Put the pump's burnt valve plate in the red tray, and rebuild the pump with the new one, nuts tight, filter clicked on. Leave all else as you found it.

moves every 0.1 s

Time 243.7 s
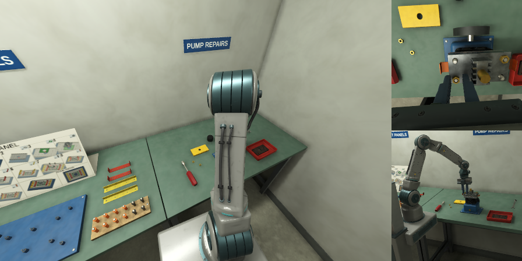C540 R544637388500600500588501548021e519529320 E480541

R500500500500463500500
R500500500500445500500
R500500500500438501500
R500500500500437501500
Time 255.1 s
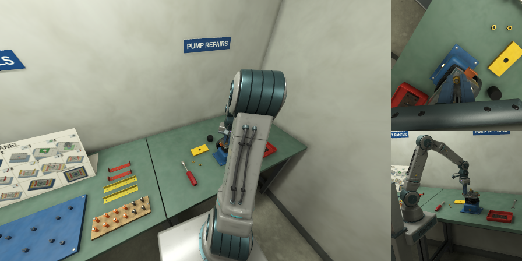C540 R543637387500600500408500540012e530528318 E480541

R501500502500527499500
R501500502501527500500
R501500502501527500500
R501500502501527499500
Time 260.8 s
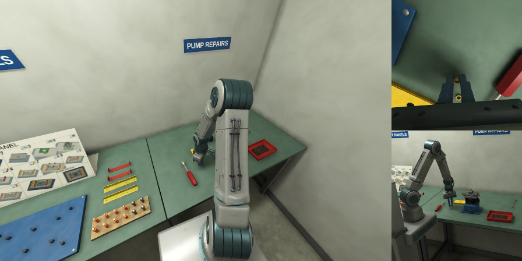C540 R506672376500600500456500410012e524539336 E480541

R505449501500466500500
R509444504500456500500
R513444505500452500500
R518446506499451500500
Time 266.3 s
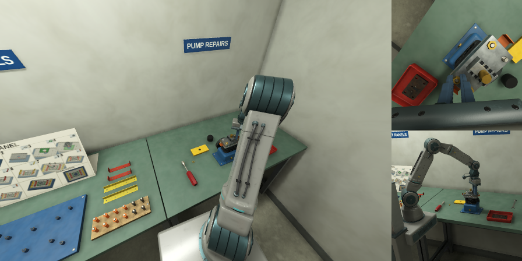C540 R563637397500600500408500539012e541533325 E480541

R501500501500563499500
R501500501500563499500
R501500500500563499500
R501500500500563499500
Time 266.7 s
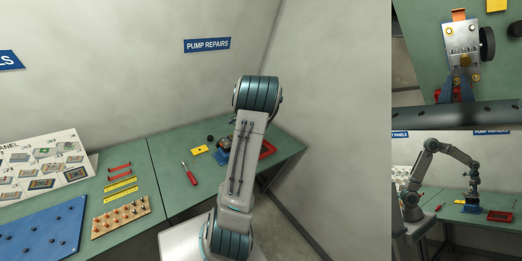C540 R563637397499600500471500596012e535533327 E480541

R501500500500563499500
R501500500500563499500
R501500500500563499500
R501500500500561499500
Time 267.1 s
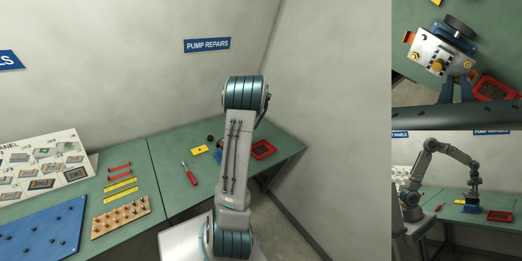C540 R563637397499600500555500583012e529534329 E480541

R501500500500550499500
R501500500500537499500
R501500500500520499500
R501500500500508499510
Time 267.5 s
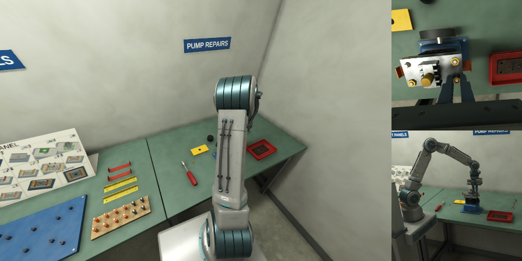C540 R563637397499600500591500542012e525535331 E480541

R501500500500501500509
hold
hold
R499500500500496499500
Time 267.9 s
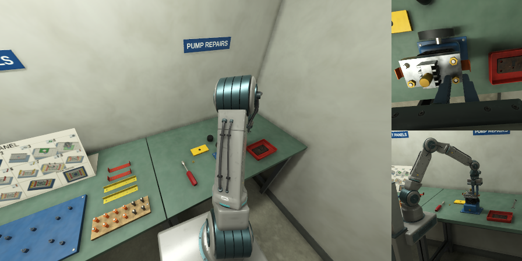C540 R563637397499600500591501541021e525535331 E480541

R499500499500476500500
R500500499499453500500e514497494
R501500500499440500500
R500499501500437500500
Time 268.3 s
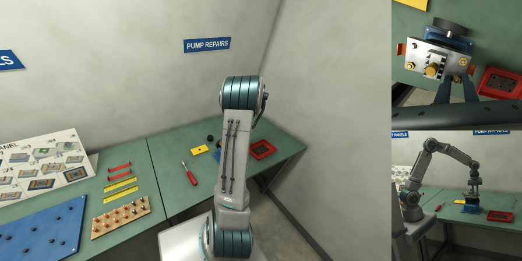C540 R563637397500600500558500582021e529534329 E480541

R499500500500437501500
R500500499500437501500
R501500500500438501500
R500499500500437501500
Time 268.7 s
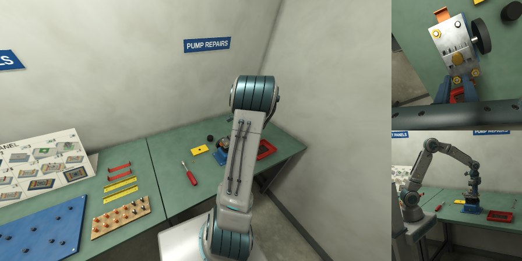C540 R563637397500600500474500597021e535533327 E480541

R499499500500437500500
R500500500500437500500
R500500500500437500500
R500500500500437501500
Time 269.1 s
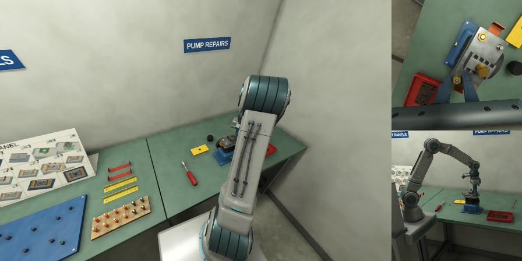C540 R563637397500600500409500542021e540533325 E480541

R500500500500437501500
R500500500500438500500
R500500500500437500500
R500499500500437500500e517501495
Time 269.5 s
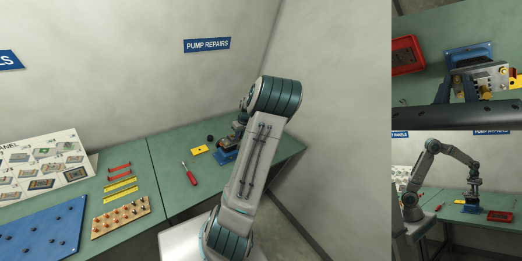C540 R563636397500600500410500457021e545533323 E480541

R500499500500437500500
R500500500500438500500
R499501500500437500500
R500500500500437501500
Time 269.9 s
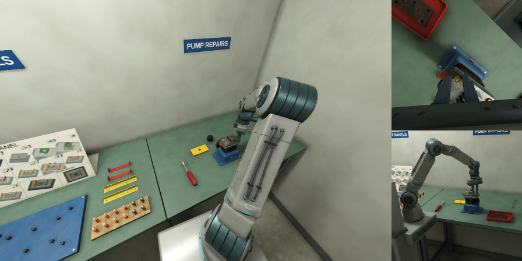C540 R563637397500600500475500403021e552534321 E480541

R501499500500437501500
R500499500500438500500
R499500500500438500500
R499500500500443500500
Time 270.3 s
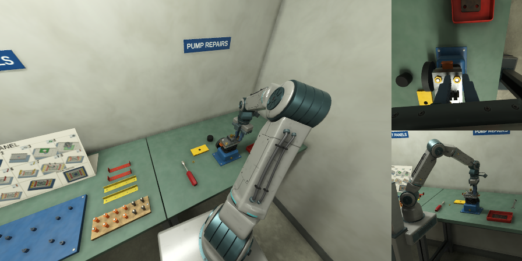C540 R563636397500600500558500419021e558536320 E480541

R501500500500463501500
hold
R500500500500498500500
hold
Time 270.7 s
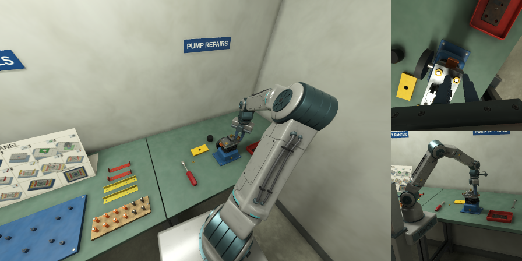C540 R563636397500600500581500442021e561537319 E480541

hold
R500500500500500500479
hold
hold
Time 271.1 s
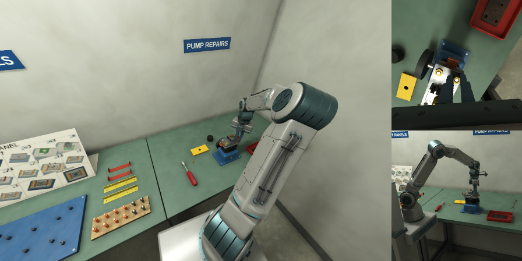C540 R563636397500600500581500442012e560537319 E480541

hold
R500500500500513500500
R500500500500537500500
R500501500500555500500
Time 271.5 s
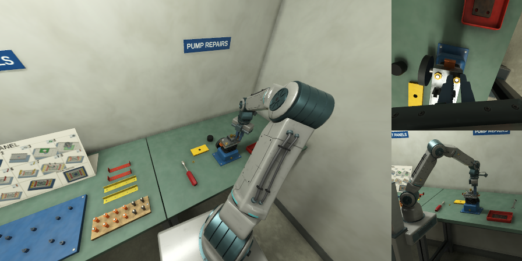C540 R563636397500600500559500419012e559536320 E480541

R500501500500562499500
R500501500500563499500
R500501500500563500500e487497504
R500501500500563500500
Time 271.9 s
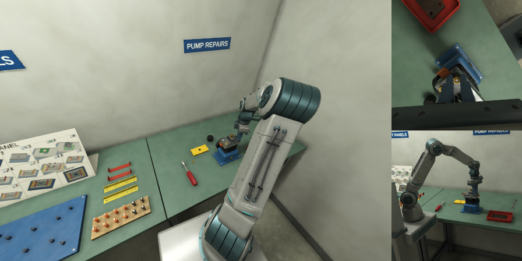C540 R563636397499600500476500403012e552534321 E480541

R500501500500563500500
R500501500499563500500
R500501501499562500500
R500501501499562499500
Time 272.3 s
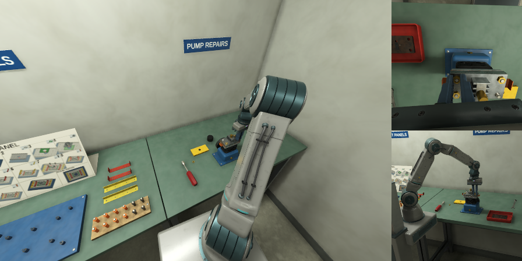C540 R563637397499600500410499456012e546533323 E480541

R500501501500563499500
R500501501500563499500
R500501501500563500500
R501501501500563500500e490501503
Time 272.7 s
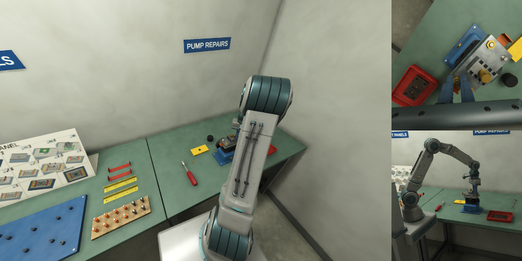C540 R563637397499600500409499541012e540533325 E480541

R501501501500563499500
R501501501500563499500
R501501501500563499500
R501501501500563499500
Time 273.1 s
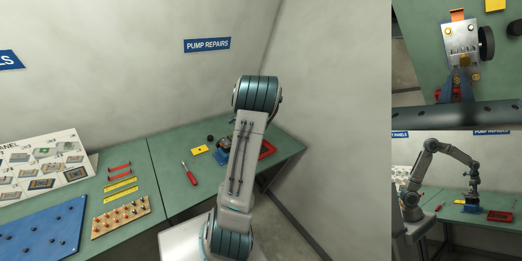C540 R563636397499600500473500596012e536533327 E480541

R501501500500563499500
R501501500500563499500
R501500500500563499500
R501500500500562499500
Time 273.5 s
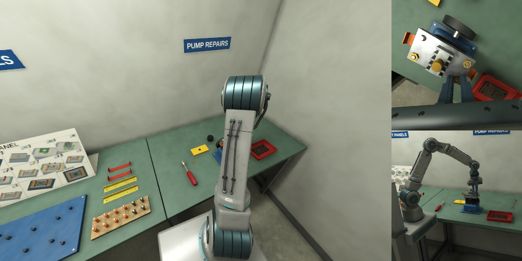C540 R563636397499600501557500582012e530534329 E480541

R501500500499561499500e488502506
R501500500499548499500
R501500500500525499500
R501500500500507499510
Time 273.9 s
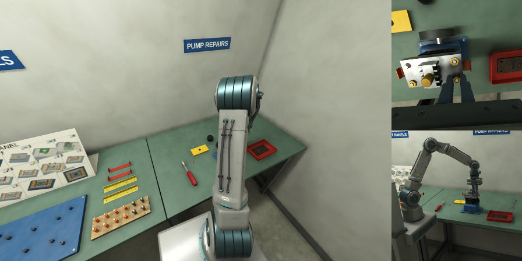C540 R563637397500600500591500541012e526535331 E480541

R501500500500501500509
R501500500500500500500
hold
R499500500500486500500
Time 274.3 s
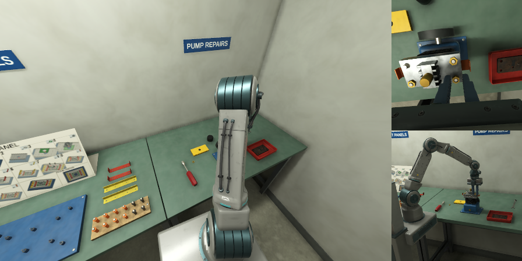C540 R563637397500600500591500542021e526535331 E480541

R499500500500463500500
R501500499500445500500
R500500499500438500500
R500500500500437501500
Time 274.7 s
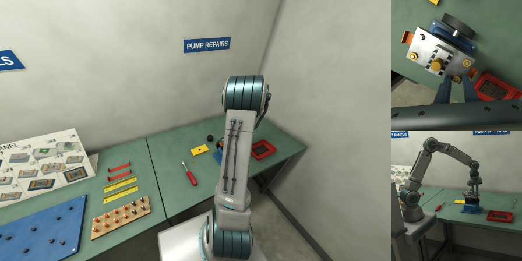C540 R563637397500600500538500592021e530534329 E480541

R499500500500437501500
R500500500500437500500
R500500500500437500500
R500500500500437500500
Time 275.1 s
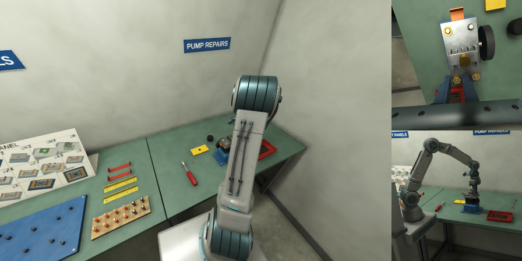C540 R563637397500600500453500588021e535533327 E480541

R500500500500438501500
R500500500500438501500
R500500500500437500500
R500500500500437500500
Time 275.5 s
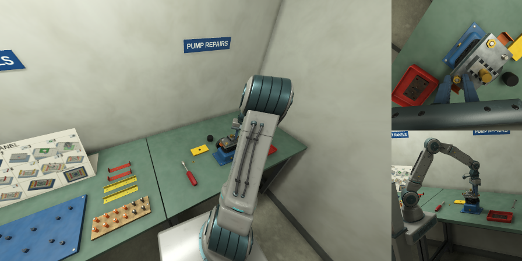C540 R563637397500600500402500521021e541533325 E480541

R500500500500437500500
R500500500500437500500
R500500500500437500500e517502495
R500500500500437500500
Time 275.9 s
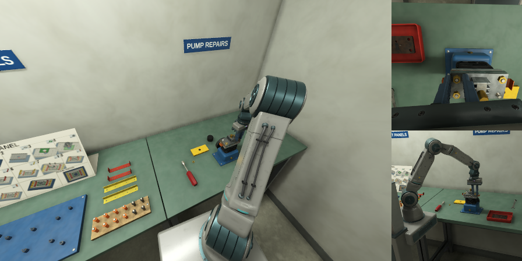C540 R563637397500600500421500438021e546533323 E480541

R500500500500437500500
R500500500500437501500
R500500500500438501500
R500500500500438500500
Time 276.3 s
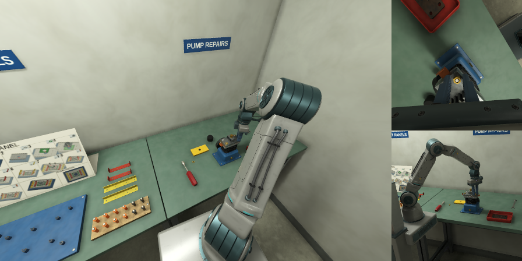C540 R563637397499600500497500400021e553535321 E480541

R500500500500437500500
R499500500500437500500
R500500500500439500500
R500500500500453500500
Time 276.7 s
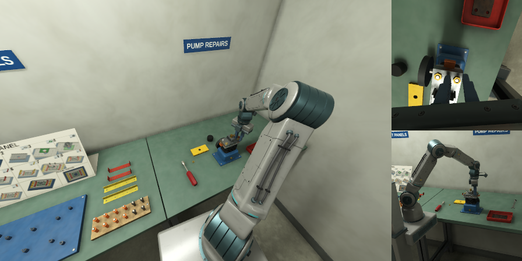C540 R563637397500600500573500432021e559536320 E480541

R500499500500475500500
R500500500
hold
hold
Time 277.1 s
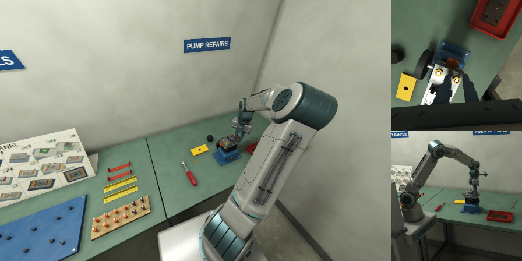C540 R563637397500600500581500442021e560537319 E480541

R500500500500500501479
hold
hold
hold
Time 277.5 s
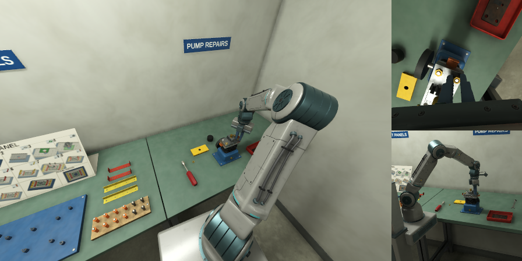C540 R563637397499600500581500442012e561537319 E480541

R500500500500513500500
R500500500500537499500
R500500500500555499500
R500500500500562499500
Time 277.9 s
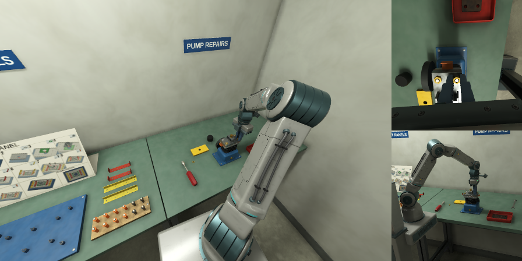C540 R563637397500600500540500409012e557536320 E480541

R500500500500563500500e486497504
R500500500500563500500
R500500500499563499500
R500500500499563499500
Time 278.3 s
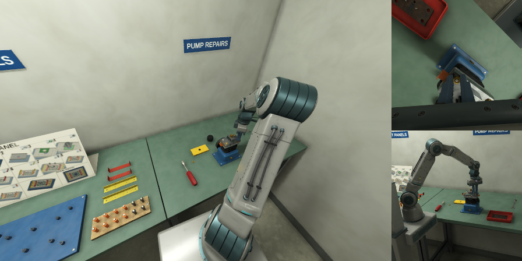C540 R563637397500600500455500411012e551534322 E480541

R500500500500563500500
R500500501500562500500
R500500501500562500500
R500500501500563499500
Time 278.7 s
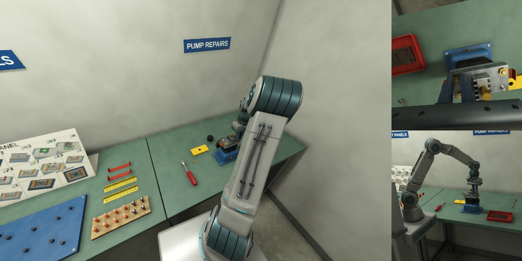C540 R563637397499600500403499476012e545533324 E480541

R500500501500563499500
R500500501500563499500
R501500501500563499500e490500504
R501500501500563499500
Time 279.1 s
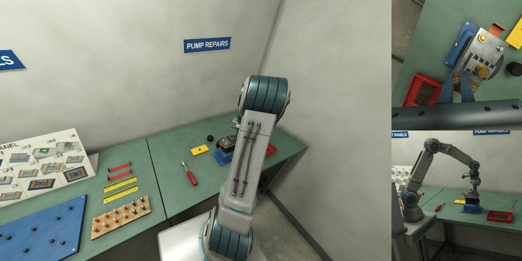C540 R563637397500600500420500560012e539533326 E480541

R501500501500563499500
R501500501500563499500
R501500500500563499500
R501500500501563499500
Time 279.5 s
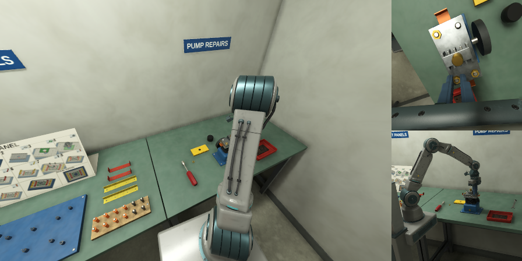C540 R563637397499600500495500600012e534534328 E480541

R501500500500563499500
R501500500500563499500
R501500500500562499500
R501500500500561499500
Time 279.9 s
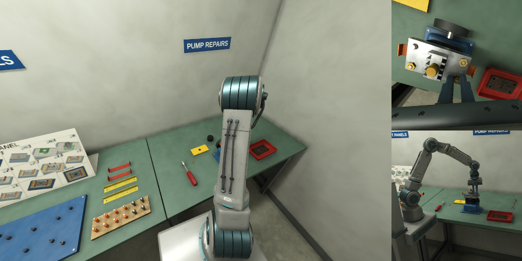C540 R563637397499600500573501568012e528534330 E480541

R501500500500548499500
R501500500500525499500
R501500500500507499510
R501500500500501499509
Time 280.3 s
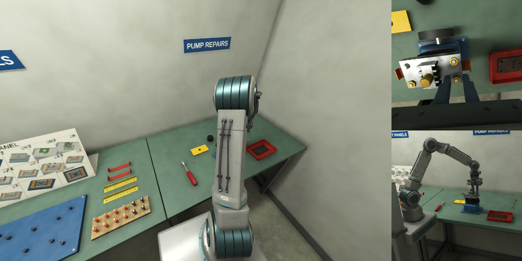C540 R563637397500600500591500541022e525535331 E480541

hold
hold
R500500499500486500500
R500500499500463500500
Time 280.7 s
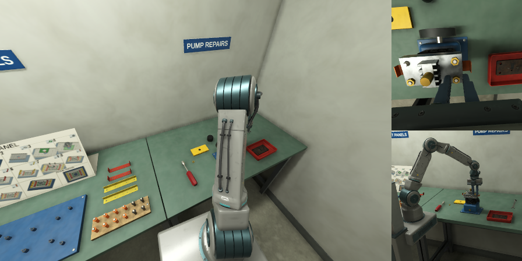C540 R563637397500600500586500552021e525535331 E480541

R500500500500445501500
R500500500499438501500e518497493
R500499500500437500500
R500499500500437500500
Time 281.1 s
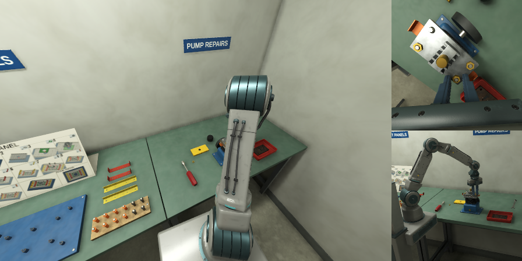C540 R563637397500600500517500598021e531534328 E480541

R499500500500437501500
R500500501499437501500
R500500500500437500500
R500500500500437500500
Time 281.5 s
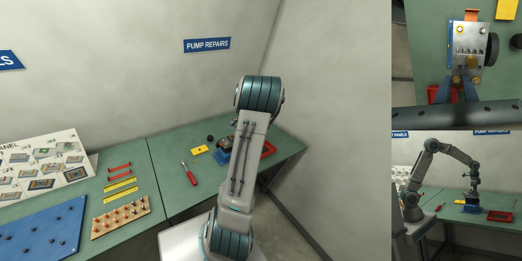C540 R563637397500600500435500576021e537533327 E480541

R499500500500437501500
R500500500500438501500
R500500500500438500500
R500500500500437500500
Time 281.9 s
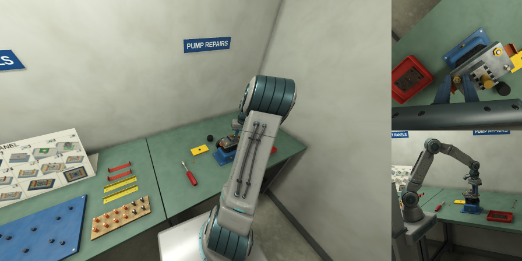C540 R563637397500600500400500500021e542533325 E480541

R500500500500437500500
R501500500500437501500
R500500499500437501500
R500500500500437500500e518502495
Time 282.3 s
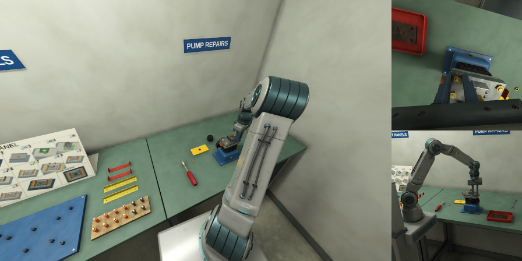C540 R563637397500600500437500423021e547534323 E480541

R500500500500437500500
R500500500500437500500
R500500500500437500500
R499500500500437500500
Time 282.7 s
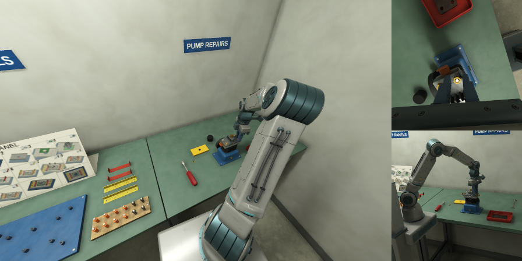C540 R563637397500600500519500402021e554535321 E480541

R500500500500438501500
R500500500500439501500
R500500500500453500500
R499500500500475500500
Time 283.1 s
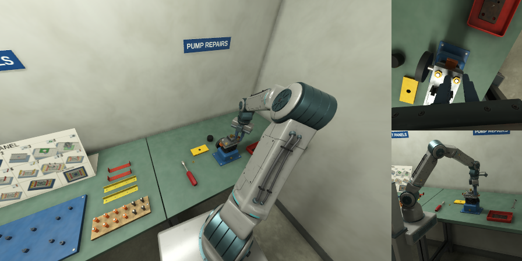C540 R563637397500600500580500440021e560537319 E480541

R499500500
hold
hold
R500500500500500500479
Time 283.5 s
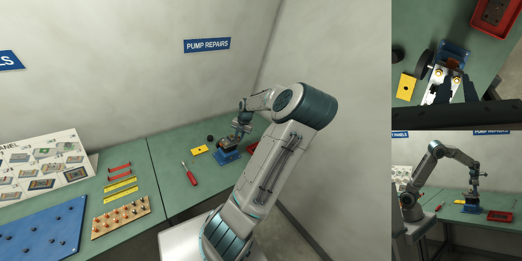C540 R563637397500600500581500442020e561537319 E480541

hold
R500500500
hold
R500500500500514500500
R500500500500537500500
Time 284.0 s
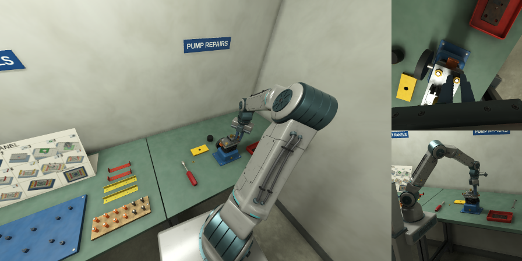C540 R563637397500600500578500437012e560537320 E480541

R500500500500555500500
R500500500500562500500
R500500500500563499500
R500500500500563499500
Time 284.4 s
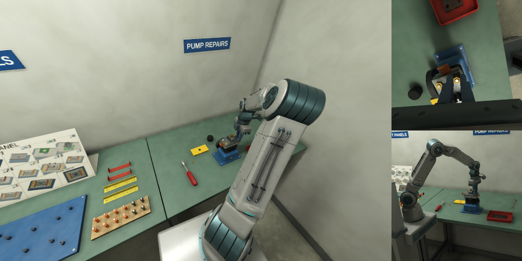C540 R563637397499600500508500400012e554535321 E480541

R500500500500562499500
R500500500500562500500e488499504
R500500500500563500500
R500500500500563500500
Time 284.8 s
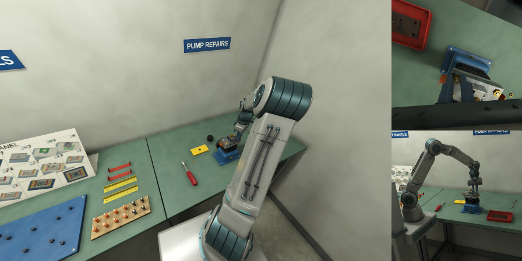C540 R563637397500600500429500429012e548534323 E480541

R500500501499563500500
R500500501499563499500
R500500501500556499500
R500500501500542499500
